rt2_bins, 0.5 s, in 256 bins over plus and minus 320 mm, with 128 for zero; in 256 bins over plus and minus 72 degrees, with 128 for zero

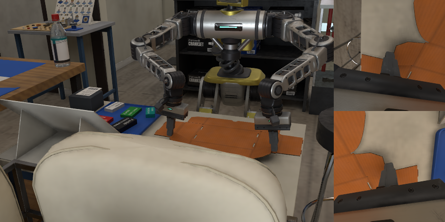R 521 -137 40, 0 -12 -99, -6 -99 12, 0. L 542 242 40, 1 13 -99, -5 -99 -13, 0. Base. Camera 1684 283 640, -87 -32 -38, -33 94 -4

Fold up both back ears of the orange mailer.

0 128 123 120 138 127 128 255 128 133 120 118 129 128 255 128 128 128
